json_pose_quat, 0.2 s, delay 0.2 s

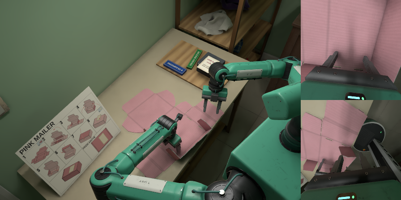R 437 -154 123, -19 29 -94, -79 -62 -3, 50. L 476 71 16, 0 -15 -99, -100 -2 0, 82. Base. Camera 0 525 1253, 48 -36 -80, -65 -75 -6
{"right": {"position": [0.437, -0.154, 0.123], "rotation": [0.092, -0.886, 0.428, 0.150], "gripper": 0.050}, "left": {"position": [0.476, 0.071, 0.016], "rotation": [0.053, 0.712, -0.698, 0.055], "gripper": 0.082}, "base": [0.000, 0.000, 0.000]}

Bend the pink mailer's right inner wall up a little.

{"right": {"position": [0.456, -0.192, 0.112], "rotation": [0.078, -0.942, 0.285, 0.161]}, "left": {"position": [0.474, 0.071, 0.005], "rotation": [0.055, 0.712, -0.698, 0.055]}}
